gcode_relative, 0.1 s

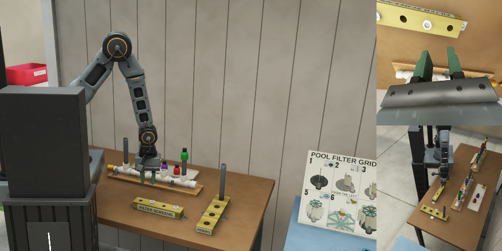R 95 -285 118, 0 0 -100, 4 100 0, 30. Base. Camera -1204 -368 774, 95 -5 -31, -4 -100 3

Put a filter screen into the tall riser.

G91 G1 X-8.2 Y-4.1 Z-11.0 A0.0 B-0.2 C0.8 S29.8
